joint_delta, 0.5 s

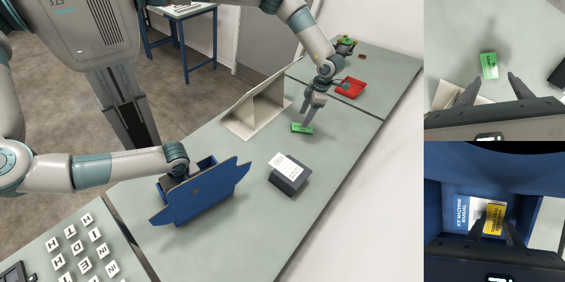R joints 68 10 -102 85 -112 73 -98, 553 33 27, 0 0 -100, -3 -100 0, 48. L joints 79 68 -110 67 -81 61 -136, 554 669 94, -1 -1 -100, 72 -69 0, 78. Torso joints 908. Base. Camera 856 -40 723, -53 34 -78, 55 84 -1

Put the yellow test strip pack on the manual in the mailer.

R500500500500501500500495 L480484511436522498430500 B500500500
